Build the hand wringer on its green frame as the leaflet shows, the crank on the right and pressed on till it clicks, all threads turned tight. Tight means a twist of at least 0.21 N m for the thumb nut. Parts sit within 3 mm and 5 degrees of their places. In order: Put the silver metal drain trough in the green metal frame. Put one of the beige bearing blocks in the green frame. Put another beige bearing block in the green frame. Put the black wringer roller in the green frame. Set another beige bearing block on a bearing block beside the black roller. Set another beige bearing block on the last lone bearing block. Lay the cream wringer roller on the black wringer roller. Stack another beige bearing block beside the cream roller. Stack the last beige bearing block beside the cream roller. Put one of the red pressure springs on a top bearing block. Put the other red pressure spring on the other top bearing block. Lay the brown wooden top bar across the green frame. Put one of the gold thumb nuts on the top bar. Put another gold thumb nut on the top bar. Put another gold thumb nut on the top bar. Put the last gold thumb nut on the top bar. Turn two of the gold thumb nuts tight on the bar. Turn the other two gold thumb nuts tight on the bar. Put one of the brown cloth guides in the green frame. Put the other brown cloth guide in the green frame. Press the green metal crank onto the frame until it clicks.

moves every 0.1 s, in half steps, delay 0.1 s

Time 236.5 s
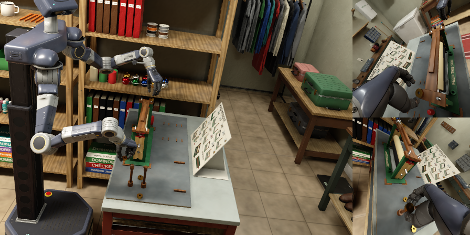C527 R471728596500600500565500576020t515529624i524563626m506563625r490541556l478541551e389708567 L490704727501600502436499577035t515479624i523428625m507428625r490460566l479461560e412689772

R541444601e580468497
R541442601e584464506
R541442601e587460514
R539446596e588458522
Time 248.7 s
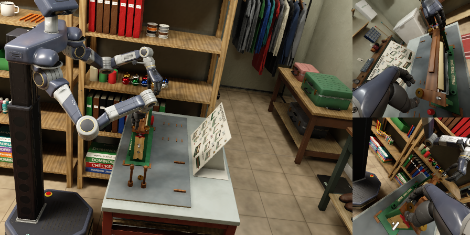C527 R475714639500600501466500594019t515530624i524563625m506565625r490542556l478541551e427690577 L490704727501600502436500577035t515479624i523428625m507428625r490460566l479461560e411689772

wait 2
Rt500506499i500497500m500497499
Rt500499500i500499500m500499500
Rt500499500i500501500m500502500
Rt500497500i500503500m500503500
Rt500497500i500504500m500504500
Rt500494500i500507500m500506500r500499502l500499502
Rm500504500r501497503l500499504
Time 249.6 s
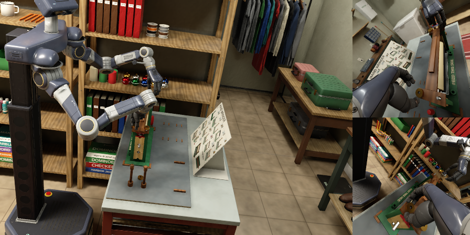C527 R475714639500600500466500594027t515526625i524567626m506569626r490542556l478541551e427690577 L490704727501600502436499577035t515479624i523428625m507428625r490460566l479461560e411689772

Rr500499506l500499503
Rl501499505
Rr500499503
R498486499r500500502l501499504 L503498508
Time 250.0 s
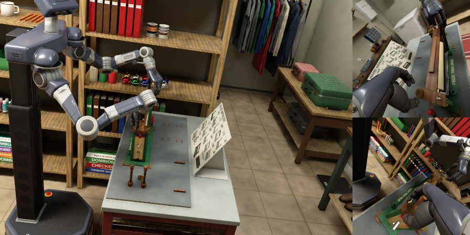C527 R475714639500600500466500594035t515522625i524572626m506572626r490540562l478540556e427690577 L490704727501600502436499577035t515479624i523428625m507428625r490460566l479461560e411689772

R498464499r500500502l500500502 L513498522
R497452501t500497500i500503500m500502500r500500502 L525498539e510482507
R498454499r500500502l500500501e515474496 L536498554e514474507
R498468499t500498500i500502500e511478496 L545498567e521470504
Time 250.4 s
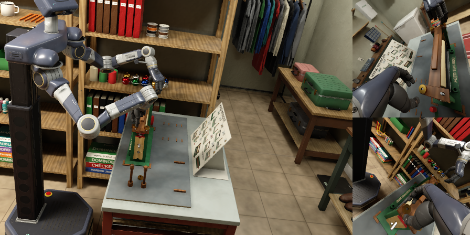C527 R475706639500600501466500594039t515520625i524574626m506574626r490540565l478539559e429686577 L495704735501600502436499577035t515479624i523428625m507428625r490460566l479461560e413685774

R498486499 L551498577
L548498573
L542496564
L531496549
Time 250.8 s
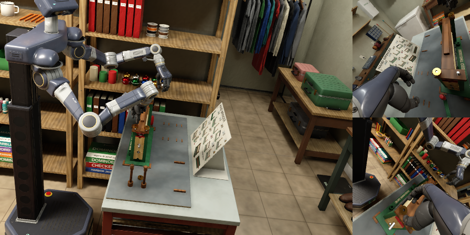C527 R475704639500600500466500594040t515519624i524574626m506574626r490540566l479539560e430684577 L506704751501600501436500577035t515479624i523428625m507428625r490460566l479461560e419678773

L521498535
L511498519
L503498508
hold
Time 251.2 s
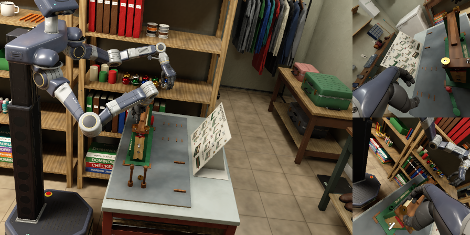C527 R475704639500600500466500594040t515519624i524574626m506574626r490540566l479539560e430684577 L510703757501600501436500577035t515479624i523428625m507428625r490460566l479461560e422675772

hold
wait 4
R497500496
hold
R496498498
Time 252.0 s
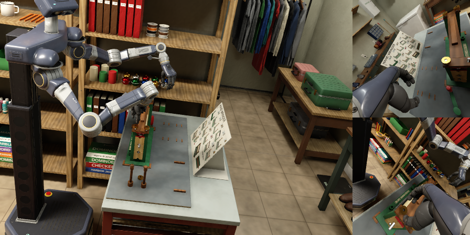C527 R475704639500600500466500594040t515519624i524574626m506574626r490540566l479539560e430685576 L510704757501600502436499577035t515479624i523428625m507428625r490460566l479461560e422675772

hold
B503497500
B511488501
L500498496 B521476501
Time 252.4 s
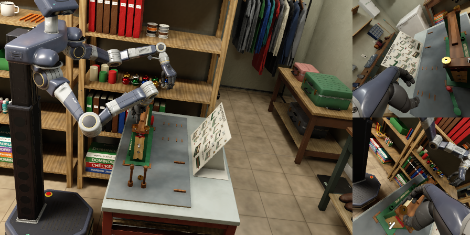C527 R477703637501600500466500594040t515519624i524574626m506574626r490540566l479539560e432685574 L512703755502600501436500577035t515479624i523428625m507428625r490460566l479461560e424675770

B528467502
B530466502
B526471501
B517481500
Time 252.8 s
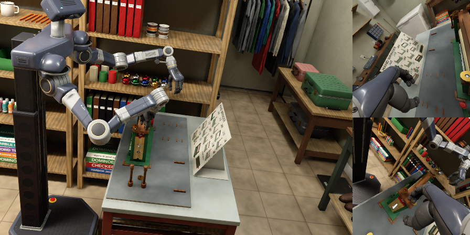C527 R490705621500600501466499594040t515519624i524574626m506574626r490540566l479539560e444684561 L525704739501600502436499577035t515479624i523428625m507428625r490460566l479461560e436674756

hold
hold
hold
hold
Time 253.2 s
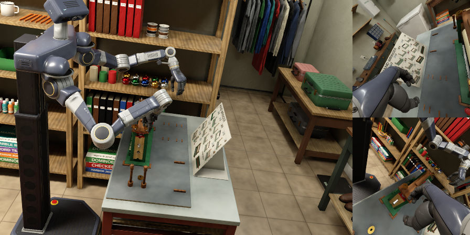C527 R489703623501600500465500594040t515519624i524574626m506574626r490540566l479539560e446685559 L524703741502600501436500577035t515479624i523428625m507428625r490460566l479461560e436675755

hold
hold
hold
hold
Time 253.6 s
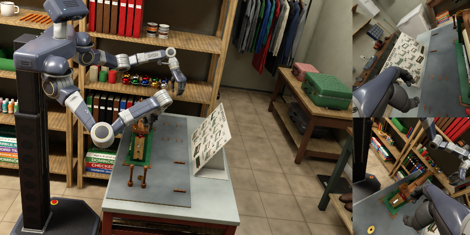C527 R491704621500600501466499594040t515519624i524574626m506574626r490540566l479539560e446685559 L526704739501600502436499577035t515479624i523428625m507428625r490460566l479461560e437675754

hold
hold
R497518492500492500500
R499542484500484500500
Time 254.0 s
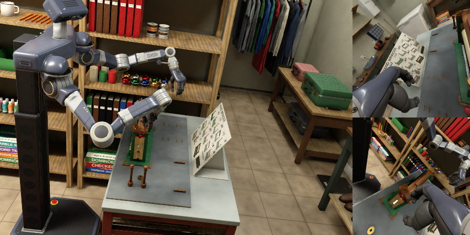C527 R490705621500600500463500593040t515519624i524574626m506574626r490540566l479539560e446685559 L525704740501600501436500577035t515479624i523428625m507428625r490460566l479461560e437675755

R499562475500476500500
R496578469500468500500
R493594465500462500500
R494604463500460500500e497512510
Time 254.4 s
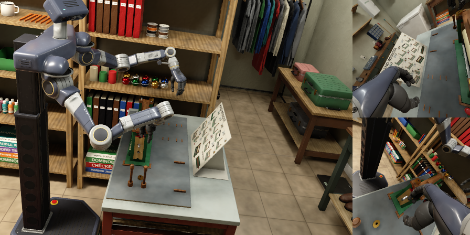C527 R490723615500600501443499582040t515519624i524574626m506574626r490540566l479539560e443690560 L525703740501600502436499577035t515479624i523428625m507428625r490460566l479461560e437675754

R495606462498458499500e503506513
R496602462498458499500e508506520
R494590468500462500500e510504521
R496574473500470500500
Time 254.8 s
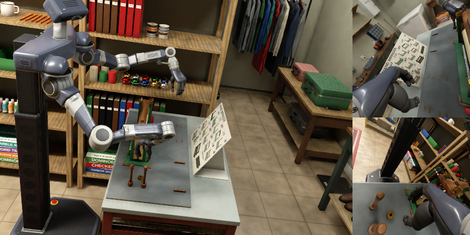C527 R489746607499600500420499561040t515519624i524574626m506574626r490540566l479539560e444691564 L525704740501600502436499577035t515479624i523428625m507428625r490460566l479461560e437675754

R496552480499478497500
R496534487499484497500
R497516492
hold
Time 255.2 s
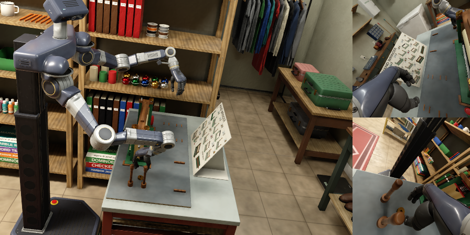C527 R489754604500600500414500550040t515519624i524574626m506574626r490540566l479539560e445692566 L525704740501600502436500577035t515479624i523428625m507428625r490460566l479461560e437675754

R498498499500500500500
hold
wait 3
R499516497
R500532496
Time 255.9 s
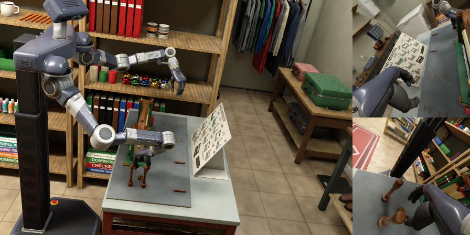C527 R489757604500600500414500550040t515519624i524574626m506574626r490540566l479539560e445692567 L525703740501600502436500577035t515479624i523428625m507428625r490460566l479461560e437675754

R499540497
R498544499
R497538501501500498500
R496526498t500505500i500495500m500495500
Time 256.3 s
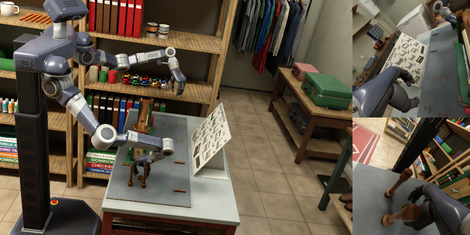C527 R489765604500600500414500550040t515519624i524574626m506574626r490540566l479539560e446694570 L525704740501600502436499577035t515479624i523428625m507428625r490460566l479461560e437675754

R496512498t500513500i500487500m500487500
Rt500510500i500490500m500490500
R498500499t500506499i499497499m500497499l500500499
Rt501509497i499497498m500497497r500501498l500500497
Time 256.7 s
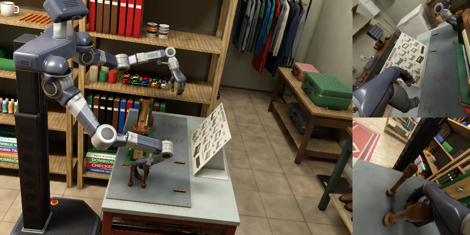C527 R489767603500600500414500550023t515528625i524565625m506566626r490540566l478539559e446694571 L525703740501600502436500577035t515479624i523428625m507428625r490460566l479461560e437675754

Rt501513496i499495498m500495497r500500497l501500497
R498494499t501511497
R496476498m500494498r500500497l501501498
R496456498r500500497l501501498
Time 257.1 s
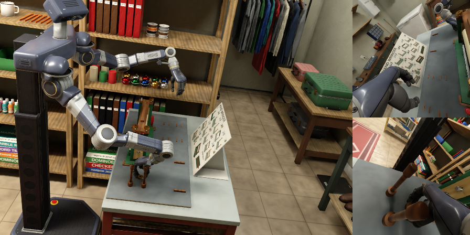C527 R489764603500600500414500550020t515530624i524565625m507565625r490540562l479540556e445694570 L525704740501600502436499577035t515479624i523428625m507428625r490460566l479461560e437675754

R496442498l500500498e504484479
R498432499r500500497l500500498e506478479
R498418499
R496404498r500501497l500501498
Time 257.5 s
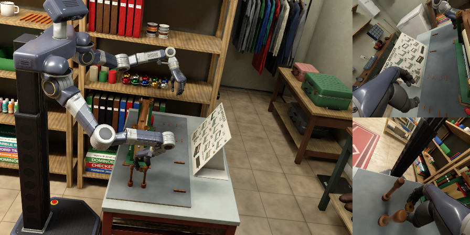C527 R489750603501600500414501550020t515530624i524565625m507565625r490540559l479540554e445691565 L525704740501600502436499577035t515479624i523428625m507428625r490460566l479461560e437675754

R496390498e515448470
R497382501e524416461
R496382512500504500500t500510497r500501499l500501498e528404467
R494386530502508501500e527396478
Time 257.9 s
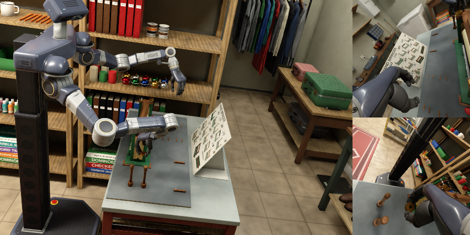C527 R489724605501600500414501551020t515530624i524565625m507565625r490541557l478541552e449675556 L525704740501600502436499577035t515479624i523428625m507428625r490460566l479461560e437675754

R491404558501514503500e524410496
R488424581501520503500r499501499e523444516
R486452603502526501500e521478529
R485474615501528498500e523496539
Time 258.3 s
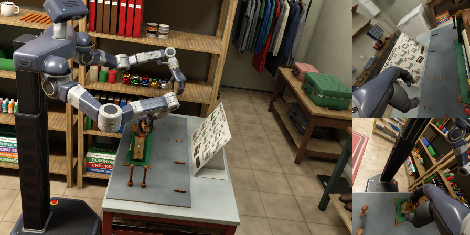C527 R487708622500600500423500563020t515530624i524565625m507565625r490542556l478542551e454662558 L525703740501600502436499577035t515479624i523428625m507428625r490460566l479461560e437675754

R483486619500528500500e522504545
R485490620502530501500e523512552
R485492620503530499500
R485492620501530498500
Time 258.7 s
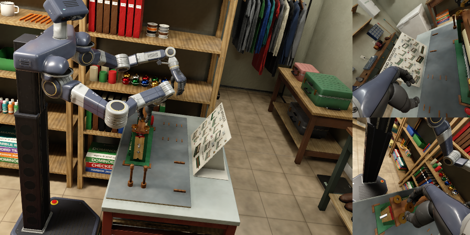C527 R484705649500600500439500579020t515530624i524565625m507565625r490542556l478542551e459663569 L525704740501600502436499577035t515479624i523428625m507428625r490460566l479461560e437675754

R485492620501530498500e521494564
R484492622503530499500e520488568
R485492620503530499500e517488573
R485494620501530498500e512488578
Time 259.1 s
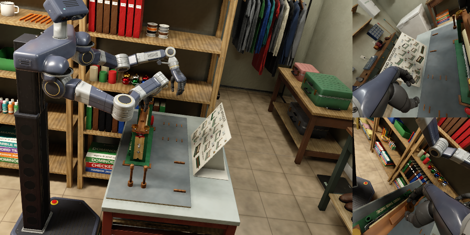C527 R481703676499600500458500591020t515530624i524565625m507565625r490542556l478542551e463660585 L525704740501600502436499577035t515479624i523428625m507428625r490460566l479461560e437675754

R485492620501532498500e509486585
R486492621501532498500e503482589
R485492618502530496500e497480595
R486492616502528496500e489478597
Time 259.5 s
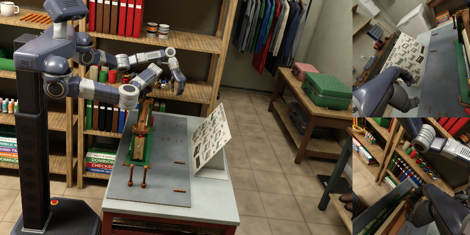C527 R477701707499600500483500599020t515530624i524565625m507565625r490542556l478542551e464656604 L525704740501600502436499577035t515479624i523428625m507428625r490460566l479461560e437675754

R487494606501526498500
R488494590501524498500
R491498567502518496500
R495504545502512496500
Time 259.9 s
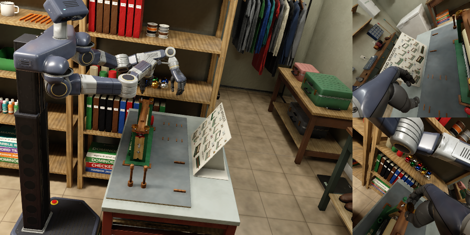C527 R475700724499600500497500600020t515530624i524565625m507565625r490542556l478542551e460653623 L525704740501600502436500577035t515479624i523428625m507428625r490460566l479461560e437675754

R499520520
R500536504501502498500
R499538497e498514504
R499532497
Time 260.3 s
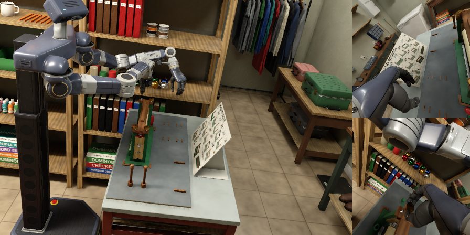C527 R475707727500600500500500600020t515530624i524565625m507565625r490542556l478542551e458655626 L525704740501600502436499577035t515479624i523428625m507428625r490460566l479461560e437675754

R499516497
hold
hold
hold
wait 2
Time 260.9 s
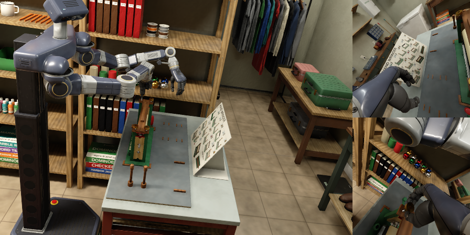C527 R475709727500600500500500600020t515530624i524565625m507565625r490542556l478542551e458656626 L525704740501600502436500577035t515479624i523428625m507428625r490460566l479461560e437675754

R496500498
hold
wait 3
R497496496
R498496495
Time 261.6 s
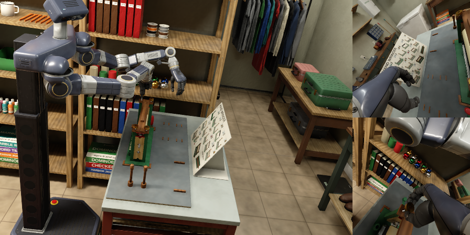C527 R475710727500600500500500600020t515530624i524565625m507565625r490542556l478542551e458656626 L525704740501600502436500577035t515479624i523428625m507428625r490460566l479461560e437675754

hold
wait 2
R497500496
R498504495502502501500
R498506495
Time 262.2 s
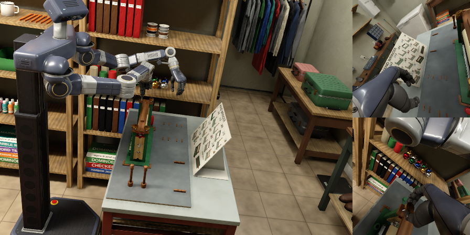C527 R475710727500600501501499600020t515530624i524565625m507565625r490542556l478542551e459657625 L525704740501600502436500577035t515479624i523428625m507428625r490460566l479461560e437675754

R498506495502500501500
R497508496
R497508496
R496508498
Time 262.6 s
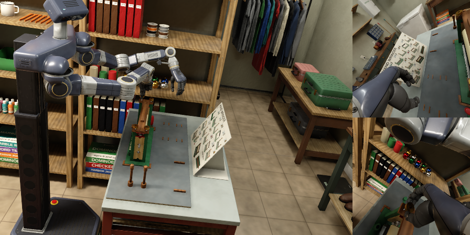C527 R475712726499600501501499600020t515530624i524565625m507565625r490542556l478542551e459658624 L525704740501600502436500577035t515479624i523428625m507428625r490460566l479461560e437675754

R496508498
R497508496
R497506496
R497504496
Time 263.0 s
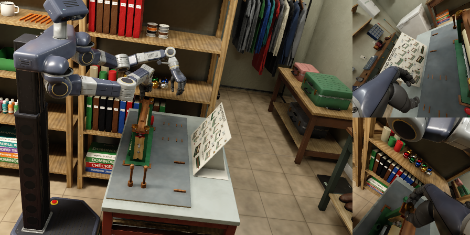C527 R475714726500600501501499600020t515530624i524565625m507565625r490542556l478542551e459660624 L525704740501600502436500577035t515479624i523428625m507428625r490460566l479461560e437675754

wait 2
Rt500508498i500497499m499496499r500501500
Rt500503500i500499500m500499500r500501500
Rt500499500i500501500m500501500r500499500
Rt500498500i500502500m501502500r500499500
Rt500497500i500503500m500503500
Rt500496500i500504500m500504500
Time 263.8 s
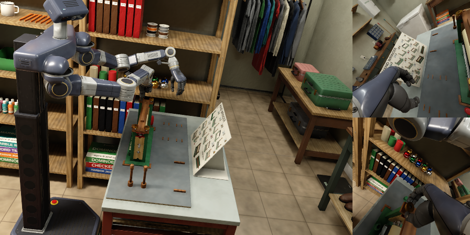C527 R475714726500600501501499600024t515528624i524567625m507568625r490542556l478542551e459660624 L525704740501600502436500577035t515479624i523428625m507428625r490460566l479461560e437675754

Rt500496500r500500501l500500501
Rt500496500i500503500r500500503l500499503
Rm500501500r500499503l501497504
Rt501498500r500499507l500499504
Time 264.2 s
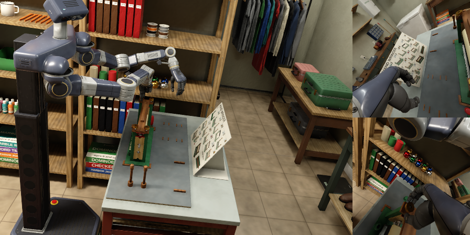C527 R475714726500600501501499600033t514524624i524571625m507571625r490542558l478541552e459660624 L525704740501600502436500577035t515479624i523428625m507428625r490460566l479461560e437675754

R496496498l500499502
R497478496l500500502
R498460490500502500500t500497500i500503500m500503500r500500502 L496498496500498500500t500502500i500497500m500497500
R503460472500508500500r500500502l501500502 L487498494500490500500
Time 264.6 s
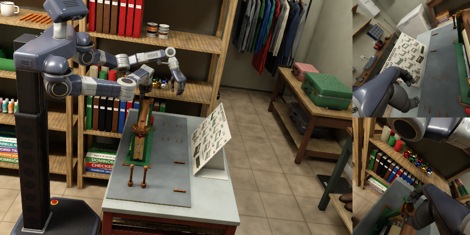C527 R475710726500600501501499600035t515522624i524572625m507572625r490541564l478539556e459658623 L525704740501600501435500576036t515479624i523428625m507428625r490460566l479461560e437675755

R505472449500512500500e519480449 L476500490500480500500
R510486422500518500500l501500502e523480420 L462502486500468500500
R513498399500526500500l500500502e522478399 L452504480500458500500
R515502385500530500500e515478389 L445504477500452500500
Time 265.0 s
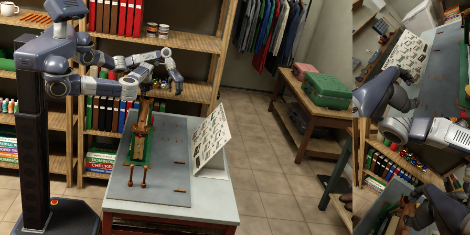C527 R478707713500600501513499599040t515520624i524574625m507574625r490541566l479539558e464652606 L519704738501600502422499563040t515480624i523425625m507425625r490460566l479461560e427683758

R515502377499530502500e505484388 L439506474499446502500
R515500376499532502500e494482387 L438506476497444501500
R518502375497532501500e484480389 L437506475498444499500
R518502375497532501500e475482394 L438506476500444500500
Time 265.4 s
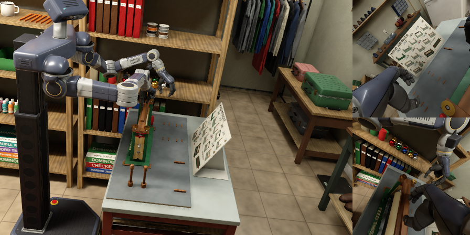C527 R482707686500600502537499593040t515520624i524574625m507574625r490541566l478539559e463648580 L506706733500600501403500526040t515481624i523425625m507425625r490460566l479461560e414693758

R517502377497532501500e468488399 L441506475499446502500
R519500378497530501500e460488402 L446504478497452501500
R518502379497530501500e454484410 L455504482499460502500
R514502393498528499500e454492423 L466504487499470502500
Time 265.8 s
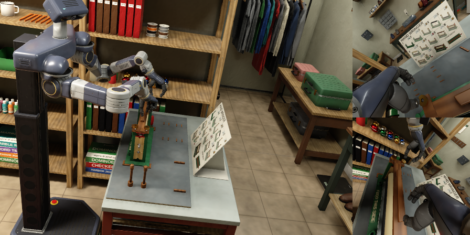C527 R486708658500600501558500581040t515520624i524574625m507574625r490541566l478539559e454645558 L494707728501600500401501487040t515481624i523425625m507425625r490460566l479461560e409699756

R511500411500524500500e457494438 L478502491500480500500
R510500436499516502500 L488500496
R505500458497510501500
R501500480
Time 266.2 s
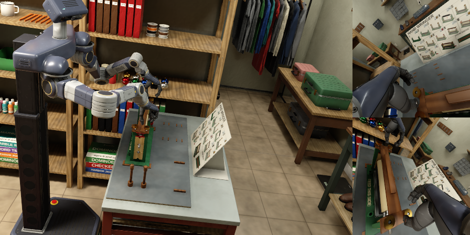C527 R489708640500600500571500571040t515520624i524574625m507574625r490541566l478539559e446644547 L490708726501600500403501474040t515481624i523425625m507425625r490460566l479461560e409700755

R498500495500502500500
L498498499
hold
R498498499
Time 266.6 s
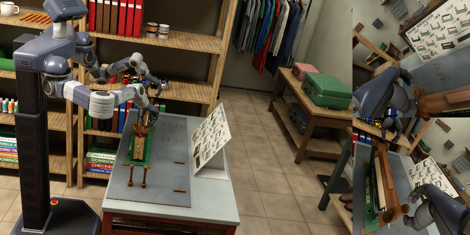C527 R489708639500600500571500570040t515520624i524574625m507574625r490541566l478539559e446644546 L490708726500600500403501475040t515481624i523425625m507425625r490460566l479461560e409700755

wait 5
R497500501
hold
hold
hold
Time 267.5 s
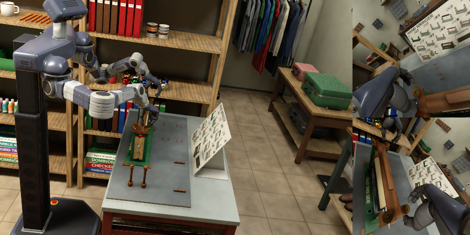C527 R489708639500600500571500570040t515520624i524574625m507574625r490541566l478539559e446644547 L490708726500600500403501475040t515481624i523425625m507425625r490460566l479461560e409700755

R500512500 L497512501
R500524500 L496524503
R499526502 L495528502499500502500
R500522504499498497500 L498522504
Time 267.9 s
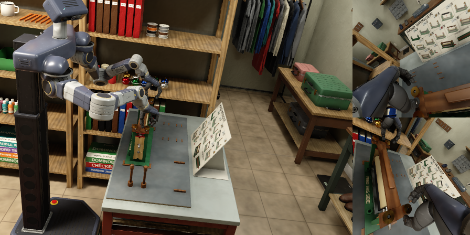C527 R489712640499600500571500570040t515520624i524574625m507574625r490541566l478539559e447647547 L490712727500600500403500475040t515481624i523425625m507425625r490460566l479461560e406703753

R504514518e515506519 L511512514
R508506533500500500500e526500533 L521504524
R507500535 L524500523
R511498528t500503500 L522500518
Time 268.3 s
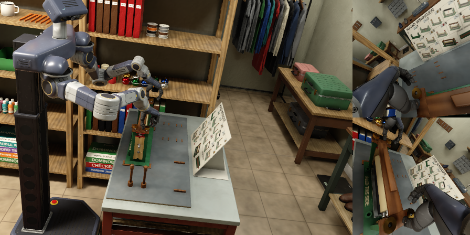C527 R491715646500600500571500571046t515514624i524574625m507574625r490541566l478539559e451647552 L494714731499600500403499475046t514486625i523425625m507425625r490460566l479461560e407701753

R517500520t500507500 L523500507t501494500
R524498510t499508500 L526500497t501492500
R528500498t497508500 L524500488t503491500
R526500488t495507499 L519498476t506491499
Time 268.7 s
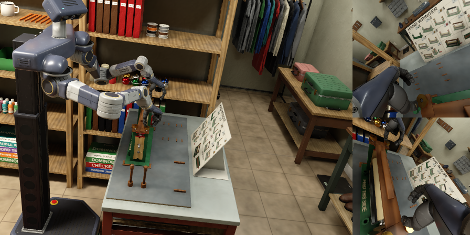C527 R495714649500600500571500571040t519520625i524574625m507574625r490541566l478539559e453649556 L498714732499600500403499475042t510483624i523425625m507425625r490460566l479461560e410700754

R522500475 L507498468t507493499
R512500468t494500499 L496498464t508497500
R499500466t494497500 L483498467t508502501
R487500469t495494501e487494482 L475500474500498500500t507507502
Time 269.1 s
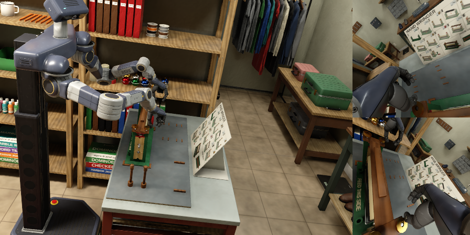C527 R498715643500600500571500570031t513528623i524574625m507574625r490541566l478539559e451649553 L499714726500600500403500475030t517470623i523425625m507425625r490460566l479461560e412700752

R478500478t497491501 L471500487t504510502
R471498486t500489502 L470500498t501512502
R470500498t502490501 L472500511t497511501
R470500507t505492501 L477500520t495509501
